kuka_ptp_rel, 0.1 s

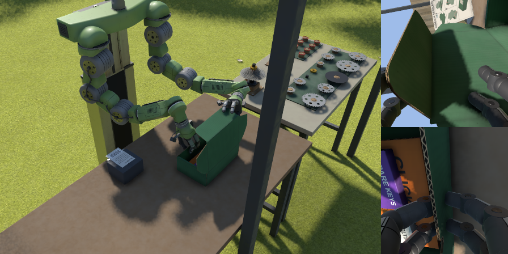R joints -15 -16 65 71 54 -130 -115, 513 -52 837, 23 18 -96, -97 3 -23, 0, tips 18 -6 145, 18 6 145, -18 7 145, -18 -6 146. L joints 12 -1 60 43 116 -97 -59, 633 65 1000, 38 -93 -3, 17 10 -98, 82, tips 18 47 146, 18 -51 147, -18 -46 146, -18 39 146. Torso joints 616. Base. Camera 1311 -1050 2002, -49 60 -63, 77 64 1

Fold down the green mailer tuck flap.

L: PTP_REL {A1 -0.35, A2 -0.86, A3 0.05, A4 0.09, A5 -1.33, A6 0.31, A7 0.97}
L: GRIP(68.3)
L: SET_index({index_x 0.0, index_y 2.1, index_z -0.5})
L: SET_ring({ring_x 0.0, ring_y 1.3, ring_z -0.2})
